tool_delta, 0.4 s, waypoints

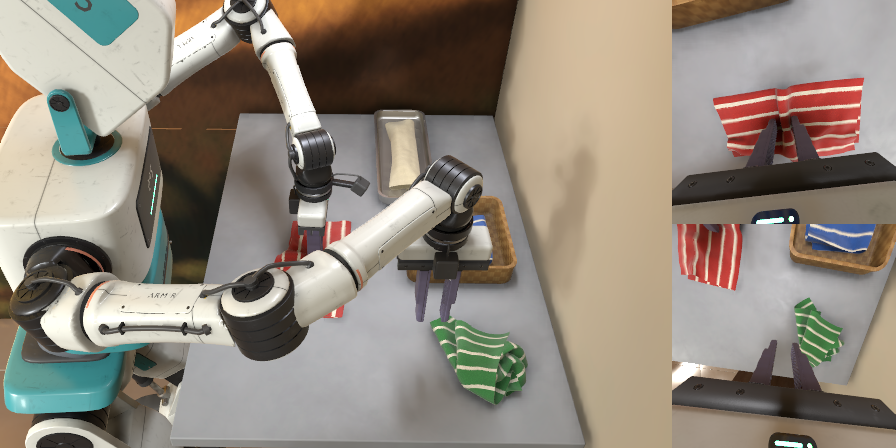R 152 806 657, 0 100 -1, 100 0 0, 27. L -39 924 891, 0 100 0, -7 0 -100, 28. Base. Camera 938, 0 68 73, 100 0 0

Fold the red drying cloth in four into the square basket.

R500500500 L500500501500500500495 B500500500
